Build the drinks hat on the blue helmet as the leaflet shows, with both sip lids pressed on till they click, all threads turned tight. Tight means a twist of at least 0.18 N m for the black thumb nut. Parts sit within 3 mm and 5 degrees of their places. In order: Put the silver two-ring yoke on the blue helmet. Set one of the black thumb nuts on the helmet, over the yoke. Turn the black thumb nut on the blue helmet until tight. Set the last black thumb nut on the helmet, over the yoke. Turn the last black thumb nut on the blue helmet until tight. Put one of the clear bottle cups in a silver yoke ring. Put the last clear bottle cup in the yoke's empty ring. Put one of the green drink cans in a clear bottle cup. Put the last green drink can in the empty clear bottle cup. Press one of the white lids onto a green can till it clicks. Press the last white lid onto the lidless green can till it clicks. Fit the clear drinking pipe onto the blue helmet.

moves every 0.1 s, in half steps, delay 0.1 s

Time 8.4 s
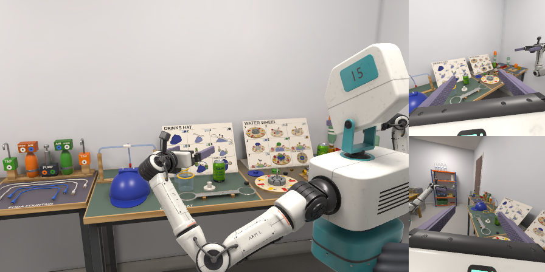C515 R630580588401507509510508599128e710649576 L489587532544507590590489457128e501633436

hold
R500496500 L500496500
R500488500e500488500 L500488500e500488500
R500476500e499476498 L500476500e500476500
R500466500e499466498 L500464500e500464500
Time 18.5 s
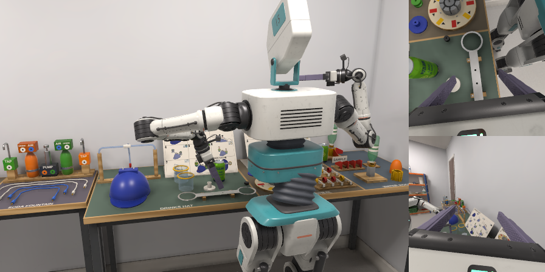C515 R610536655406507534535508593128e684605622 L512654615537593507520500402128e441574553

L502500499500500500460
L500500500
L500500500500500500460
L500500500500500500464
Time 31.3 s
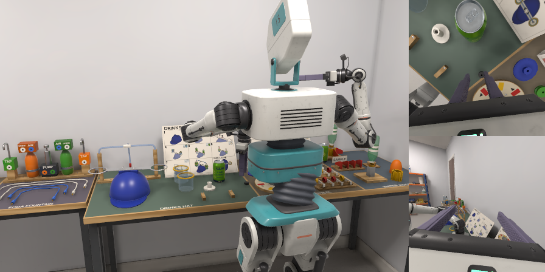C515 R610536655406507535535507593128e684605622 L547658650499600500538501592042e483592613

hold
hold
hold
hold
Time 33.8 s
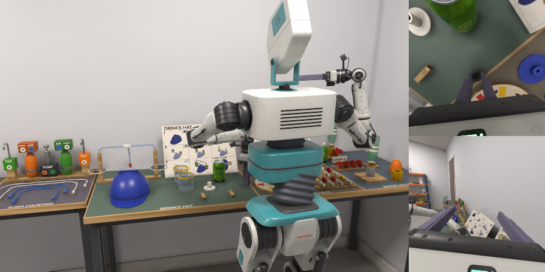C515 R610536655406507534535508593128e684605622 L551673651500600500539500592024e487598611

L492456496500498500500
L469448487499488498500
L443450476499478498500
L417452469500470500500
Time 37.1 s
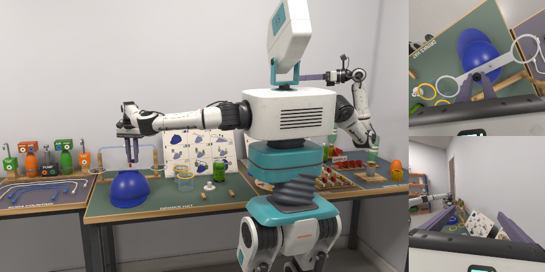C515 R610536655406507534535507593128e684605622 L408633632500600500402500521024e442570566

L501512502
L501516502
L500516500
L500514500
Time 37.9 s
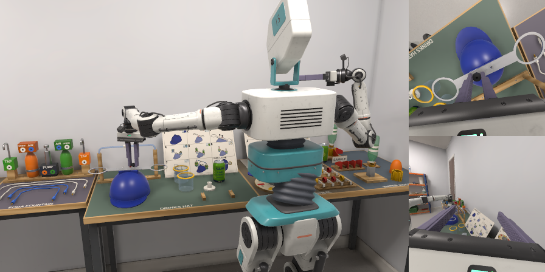C515 R610536655406507534535508593128e684605622 L408639633500600500402499521024e442572565

L500512500
L500508500
hold
hold
L500508500500550500500
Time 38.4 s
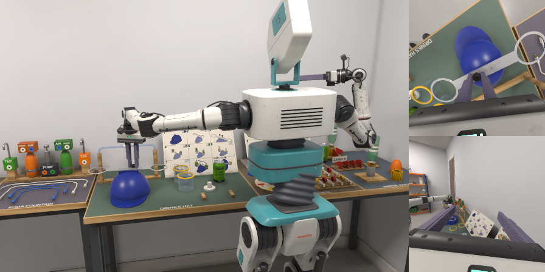C515 R611536655406507534535507593128e684605622 L408640633500600501402500521024e443572566

L500506500498598501500
L500506500498616501500
L500506500500618500500
L502506499500620500500
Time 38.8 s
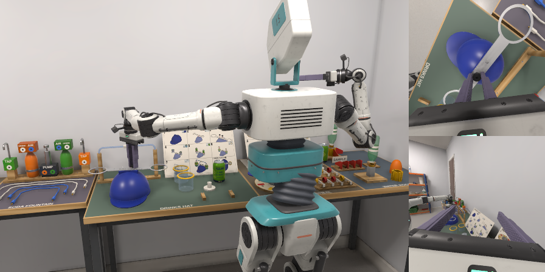C515 R610536655406507534535508593128e684605622 L408640633500600500429500571024e443572566

L502506499500620500500
L502506499500618500500
L502504499498618501500
L502504499498618501500
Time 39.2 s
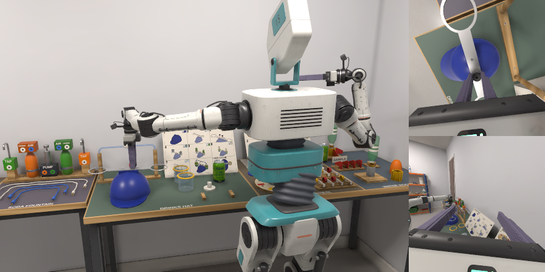C515 R610536655406507534535508593128e684605622 L408640633500600500510500599024e443572566

L502504499500618500500
L502504499499620498500
L502504499497620499500
L502504499499618498500
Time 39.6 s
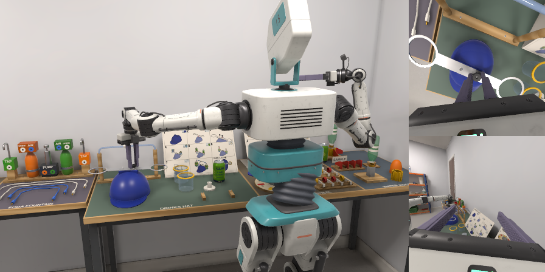C515 R610536655406507534535507593128e684605622 L408640633500600500584500555024e443572566

L502504499500618500500
L501502497498618501500
L501502497497620499500
L502502499498620501500
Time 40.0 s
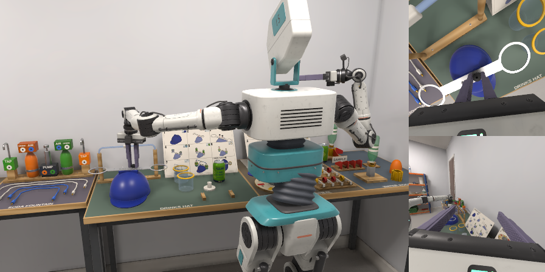C515 R610536655406507534535507593128e684605622 L408640633500600500595500470024e442572566

L500502500500618500500
L500502500499616498500
L499502498500616500500
L499502498500618500500
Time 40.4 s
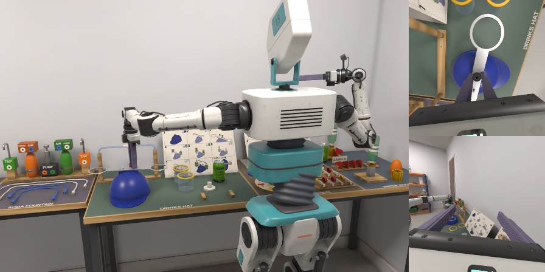C515 R610536655406507534535507593128e684605622 L408640633500600500536500407024e443571566

L499502498498618501500e498490501
L500500500498616501500
L500500500498608501510
L500500500500568500509
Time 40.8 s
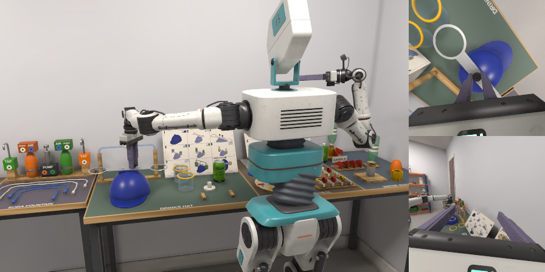C515 R610536655406507535535507593128e684605622 L408640633500600500451500413024e442570565

L500500500500526500500
L500500500
L500500500498492501500
L500500500500452500500
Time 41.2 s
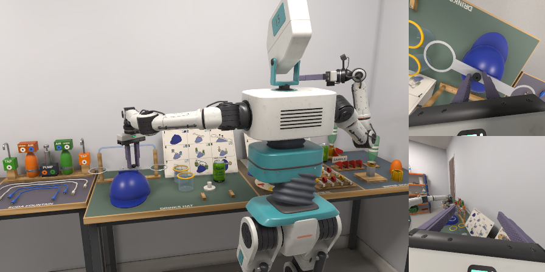C515 R610536655406507534535507593128e684605623 L408640632500600501426500432033e442570565

L501500502500410500500
L500500500500390500500
L500500500500386500500
L500500500500386500500
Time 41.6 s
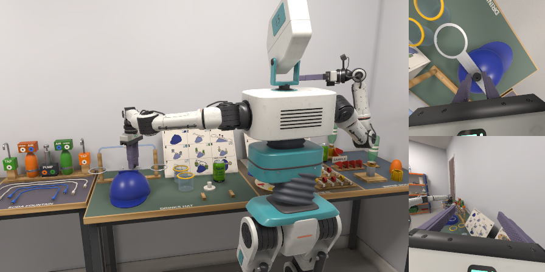C515 R610536655406507534535507593128e684605622 L408640633500600500474500403033e442570566

L500500500500388500500
L500500500500388500500
L500500500500388500500
L500500500500386500500
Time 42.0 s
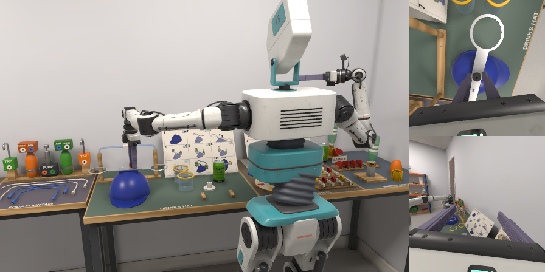C515 R610536655406507534535508593128e684605622 L408640633500600499556500417033e442571566

L500500500500386500500
L500500500500388500500
L500500500500388500500
L500500500501388502500
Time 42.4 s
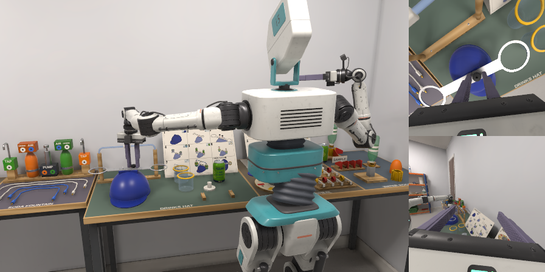C515 R610536655406507534535508593128e684605622 L408640633500600499599500488033e443571566

L500502500501388502500
L500500500500386500500
L500500500500386500500
L500500500500388500500
